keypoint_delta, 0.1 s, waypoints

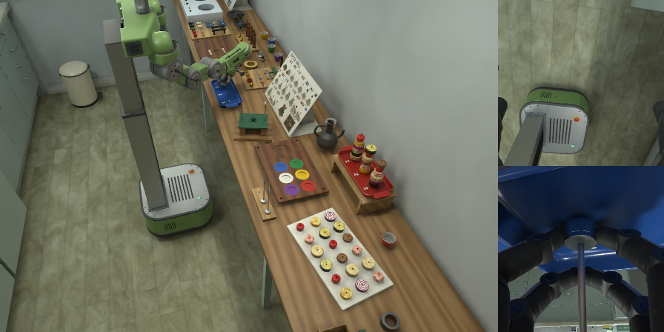R -173 1257 1971, -57 82 -5, 7 -1 -100, 19, tips 18 -17 146, 18 17 146, -18 6 143, -18 -6 143. L -631 1208 2401, 0 100 0, 92 0 38, 126, tips 18 74 147, 18 -74 147, -18 -74 147, -18 74 147. Base. Camera 2141, 0 71 70, 100 0 0

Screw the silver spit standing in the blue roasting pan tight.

R497499478519500538499501570t500511495i500483493m500494497r500506497 L500501501501499499500499500 B500500500
